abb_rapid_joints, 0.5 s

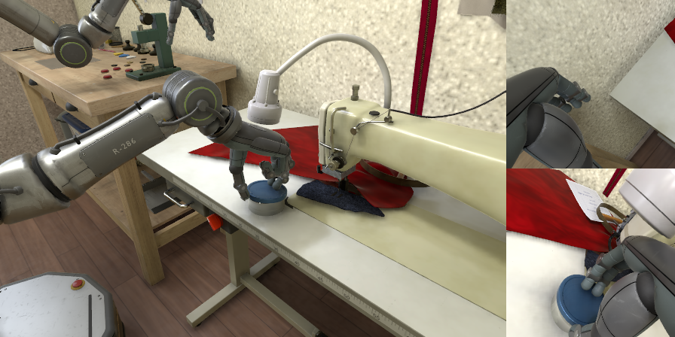R joints 19 20 91 20 -68 1, 692 -348 51, 6 0 -100, 99 10 6, 49, tips 18 16 148, 28 82 149, 7 82 148, -12 49 76, -26 47 70. L joints 38 16 101 13 -101 13, 728 267 253, 0 0 -100, -100 0 0, 114, tips 18 13 147, 25 -124 148, 5 -124 149, -15 -125 145, -33 -123 122. Torso joints 807. Camera 464 -863 414, 33 80 -50, 92 -40 -4
T_ROB_R: MoveAbsJ [19.0,19.6,91.0,19.9,-68.4,0.6], vmax, fine, tool0;
T_ROB_R: g_MoveTo 48.6;
T_ROB_R: Set_thumb [18.3,15.6,148.2];
T_ROB_R: Set_index [27.7,82.2,149.2];
T_ROB_R: Set_middle [7.4,81.7,147.9];
T_ROB_R: Set_ring [-12.0,48.6,76.4];
T_ROB_R: Set_little [-25.6,46.6,69.5];
T_ROB_L: MoveAbsJ [38.5,16.1,101.1,12.8,-101.0,13.0], vmax, fine, tool0;
T_ROB_L: g_MoveTo 114.2;
T_ROB_L: Set_thumb [17.9,12.6,147.0];
T_ROB_L: Set_index [25.1,-124.1,148.4];
T_ROB_L: Set_middle [4.7,-124.5,149.1];
T_ROB_L: Set_ring [-14.9,-125.3,144.6];
T_ROB_L: Set_little [-33.4,-123.0,122.4];
Set_torso [807.4];

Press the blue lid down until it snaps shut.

T_ROB_R: MoveAbsJ [19.1,19.5,90.3,19.9,-68.4,0.4], vmax, fine, tool0;
T_ROB_R: g_MoveTo 48.7;
T_ROB_R: Set_thumb [17.5,17.3,148.1];
T_ROB_R: Set_index [27.7,83.0,149.6];
T_ROB_R: Set_middle [7.5,83.5,148.9];
T_ROB_R: Set_ring [-12.0,47.6,77.4];
T_ROB_R: Set_little [-25.3,46.6,69.7];
T_ROB_L: MoveAbsJ [38.5,16.1,101.0,12.7,-100.9,13.0], vmax, fine, tool0;
